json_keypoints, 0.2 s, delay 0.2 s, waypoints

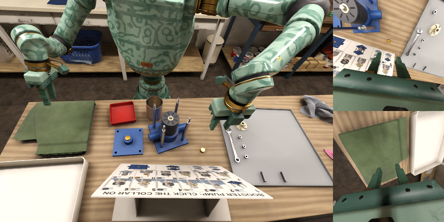R 445 -315 171, 34 -2 -94, 91 25 33, 38. L 477 323 225, 0 0 -100, -24 97 0, 40. Base. Camera 770 148 660, -59 -2 -81, -14 99 8
{"right": {"points": [404.4, -312.6, 284.1, 418.8, -322.5, 161.9, 471.8, -308.2, 180.8]}, "left": {"points": [476.8, 322.6, 344.6, 469.8, 352.1, 224.7, 484.4, 294.0, 224.5]}, "base": [0.0, 0.0, 0.000]}

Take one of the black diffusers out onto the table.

{"right": {"points": [404.9, -312.8, 284.9, 419.3, -322.6, 162.7, 472.3, -308.2, 181.6]}, "left": {"points": [465.6, 281.6, 394.8, 452.5, 330.5, 275.1, 477.0, 233.6, 274.5]}, "base": [0.3, -0.6, 0.000]}
